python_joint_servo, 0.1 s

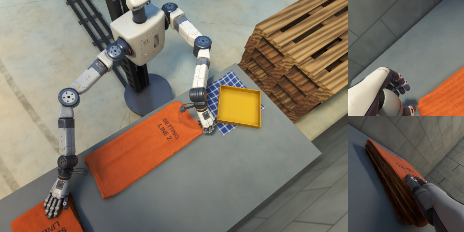R joints 65 86 -93 47 44 -20 72, 413 -928 796, 19 -37 -91, 43 -80 42, 31, tips 56 104 74, 27 145 95, 5 155 100, -17 146 96, -40 123 84. L joints 94 -11 -88 46 65 -67 47, 685 -158 903, 0 0 -100, -97 26 0, 31, tips 15 -24 124, 21 -70 125, 4 -70 125, -13 -69 122, -28 -72 110. Torso joints 554. Base. Camera 845 -584 2006, -27 30 -91, 73 69 2
right.servo_j([1.142, 1.506, -1.619, 0.826, 0.771, -0.341, 1.256])
right.gripper.move(0.031)
right.move_thumb(0.056, 0.104, 0.074)
right.move_index(0.027, 0.145, 0.095)
right.move_middle(0.005, 0.155, 0.100)
right.move_ring(-0.017, 0.146, 0.096)
right.move_little(-0.040, 0.123, 0.084)
left.servo_j([1.634, -0.190, -1.530, 0.811, 1.138, -1.165, 0.820])
left.gripper.move(0.031)
left.move_thumb(0.015, -0.024, 0.124)
left.move_index(0.021, -0.070, 0.125)
left.move_middle(0.004, -0.070, 0.125)
left.move_ring(-0.013, -0.069, 0.122)
left.move_little(-0.028, -0.072, 0.110)
torso.move(0.554)
base.move(0.000, 0.000, 0.000)

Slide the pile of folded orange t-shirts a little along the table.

right.servo_j([1.125, 1.541, -1.626, 0.887, 0.749, -0.355, 1.304])
right.gripper.move(0.016)
right.move_index(0.026, 0.141, 0.100)
right.move_middle(0.004, 0.150, 0.106)
right.move_ring(-0.017, 0.142, 0.100)
right.move_little(-0.040, 0.123, 0.085)
left.servo_j([1.635, -0.197, -1.530, 0.800, 1.138, -1.165, 0.816])
left.move_thumb(0.015, -0.023, 0.124)
left.move_index(0.021, -0.070, 0.126)
